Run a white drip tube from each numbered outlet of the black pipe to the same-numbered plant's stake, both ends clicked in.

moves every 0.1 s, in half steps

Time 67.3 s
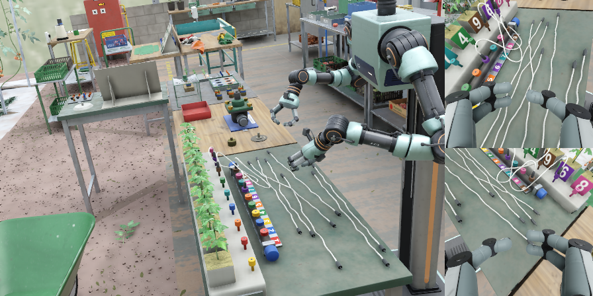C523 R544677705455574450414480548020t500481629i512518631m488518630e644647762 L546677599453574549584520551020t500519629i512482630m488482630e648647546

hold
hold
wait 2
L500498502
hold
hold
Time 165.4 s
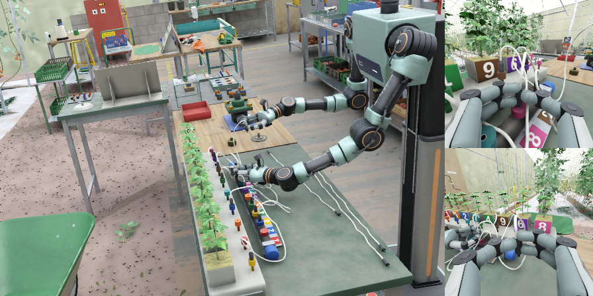C523 R505670692416514448448500585002t500489629i512505631m488510631e633663731 L492693639425506565566503575002t500511629i512494631m488490631e607655603

hold
Lt500477482
hold
L507524494497500497500
L507530494
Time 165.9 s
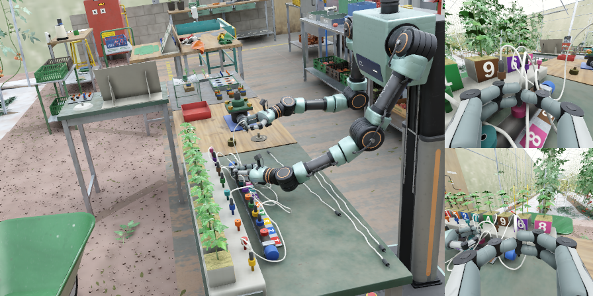C523 R504670692416514448448500585002t500489629i512505631m488510631e632663731 L492693639425507565566503575002t500511630i512494631m488491631e607655603

L509536494497500495500
L510542491495498495500
L510542491
L507532494
L505522497501500496500
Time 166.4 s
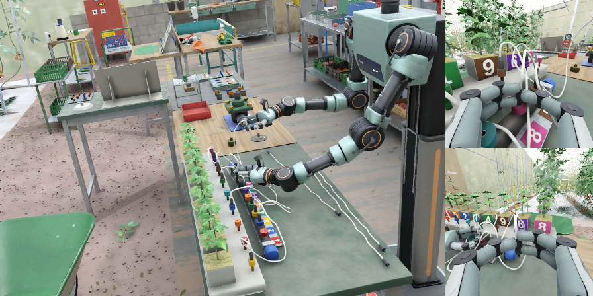C523 R505670692416514448448500585002t500489629i512505631m488510631e632663731 L492694639424508565565505575002t500511630i512494631m488491631e607655603

L504510499506500499500
L502502501
L502494501504500501500
L502494501504500501500
hold
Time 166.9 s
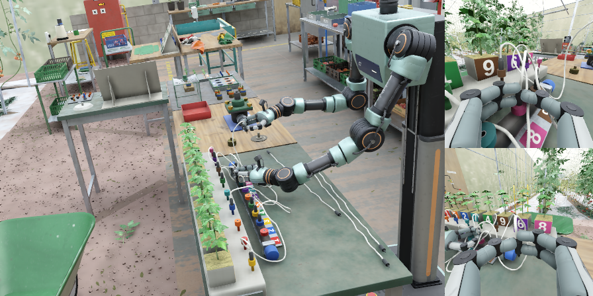C523 R504671692416514448448500585002t500489629i512505631m488510631e632664731 L492694639425507565566503575001t500511630i512494631m488490631e608656604

L502494501
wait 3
L502496501t500480484i500517488m500518488
Lt500490492i500506494m500508494
Lt500503499i500493499m500496498
Lt500508501i500488500m500492500
Lt500509501i500488500m500492500
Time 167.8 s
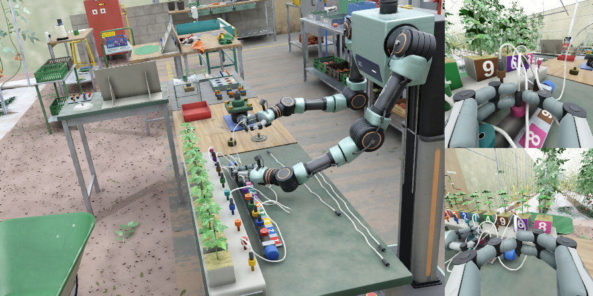C523 R504670692416514448448500585002t500489629i512505631m488510631e633663731 L492693640425506565566502575012t500515629i512487630m488486630e608656604

L503498497t500508501m500492501
R500498500500502502500 L516492488t500503500i500497500
R496498499499504502500 L533482475
R487498497499504502500 L558472461500500500500t500499500
R477494497499504504500 L576466448498500499500
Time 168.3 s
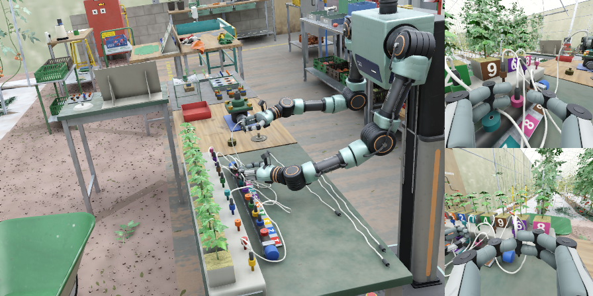C523 R502671692414513450450500586002t500489629i512505631m488510631e632664730 L500689633424507565565502576022t500520630i512482631m488480631e617660602

R467494500499506504500 L585468444488502493500m500500499
R459494500499506502500 L589470443479504489500m500501499
R450496498500506502500 L593470442474506486500
R444498499501506504500 L598470439473506484500m500501500
R438500499499506504500 L604472437471506482500m500502500
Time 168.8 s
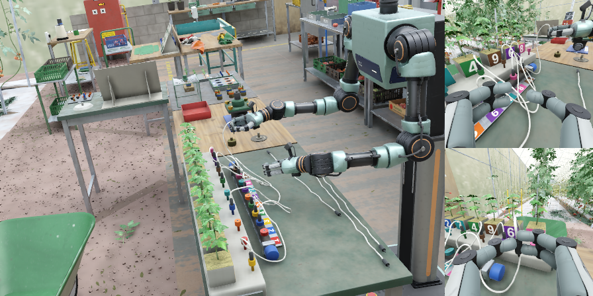C523 R488670692411509455454498589002t500489629i512505631m488510631e621663726 L525683617429530564569509572021t500519630i512482631m488481630e643663588

R434504498499504502500 L606474439471506482500
R432508498499506502500t500518488i500484489 L603476442469506481500
R428514499499506504500 L601476442466508480500
R437520497499506504500t500519486i500483488m500484489 L584480455469508481500
R448524496500506502500t500521484i500481486m500482488 L568486465471506482500
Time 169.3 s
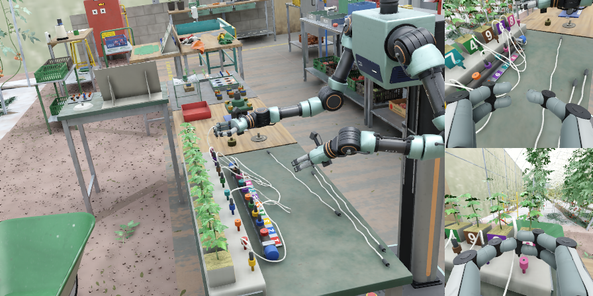C523 R470673691409506459458498591002t500489629i512505631m488510631e603658722 L550678602441560554576517563020t500519630i512482631m488482630e662649559

R462526497t500522482i500480485m500480487 L546490476476504485500
R473526498500502500500t500520485i500482487m500482489 L530492487478506487500
R484522500t500517489i500485490m500485491 L516494496483504490500
R492516500 L506496501488502493500
R498508500 L504498501493502496500
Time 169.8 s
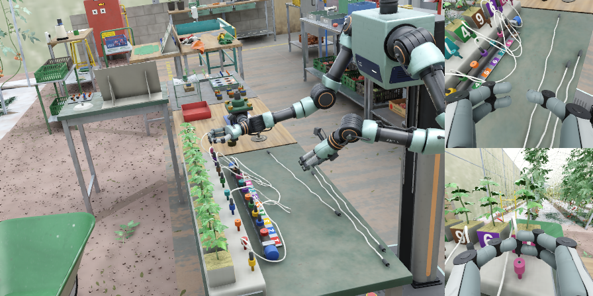C523 R464680691409506460460498591002t500489629i512505632m488510631e594654719 L555677599449573545579519558020t500519630i512482631m488482630e662644551

hold
hold
hold
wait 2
L500498502
hold
